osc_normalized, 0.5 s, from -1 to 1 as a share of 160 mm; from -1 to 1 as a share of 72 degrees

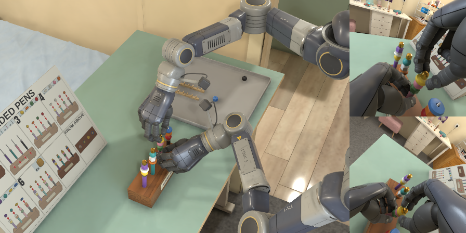R 543 -87 157, -1 -1 -100, 47 88 -1, 16, tips 15 31 124, 23 62 125, 6 63 125, -10 40 66, -21 39 59. L 538 -80 86, 74 -35 -58, -43 -90 0, 6, tips 15 -37 125, 21 -58 125, 4 -58 126, -12 -53 122, -27 -54 109. Base. Camera 393 808 1111, 9 -71 -70, -99 -12 0

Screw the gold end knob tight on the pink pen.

[0.004, 0.002, -0.002, -0.005, 0.005, 0.236, 0.94, 0.001, 0.053, 0.000, 0.007, -0.015, 0.002, 0.000, -0.060, 0.000, 0.000, 0.000, 0.000, 0.000, 0.000, 0.000, 0.004, 0.004, -0.002, 0.000, 0.000, 0.000, 1.00, 0.000, -0.006, -0.005, -0.002, 0.007, -0.004, 0.000, 0.000, 0.000, 0.000, 0.000, 0.000, 0.000, 0.000, 0.000, 0.000, 0.000, 0.000]
